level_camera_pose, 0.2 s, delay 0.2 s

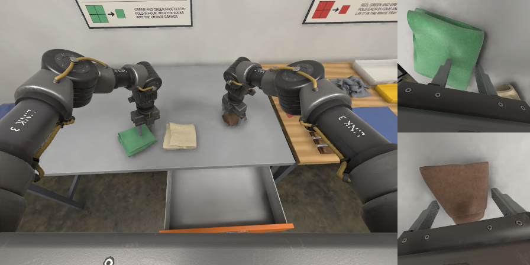R 167 635 559, 7 99 14, 61 7 -79, 108. L -246 633 461, -19 97 -15, 76 25 61, 49. Base. Head 0 54. Camera 1486, 0 81 58, 100 0 0
R542659390507599514561507421108 L439658365481597485576525561049 B500500500 E500500

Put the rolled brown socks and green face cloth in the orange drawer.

R541661390507599514561507421108 L438660365481597485576525561049
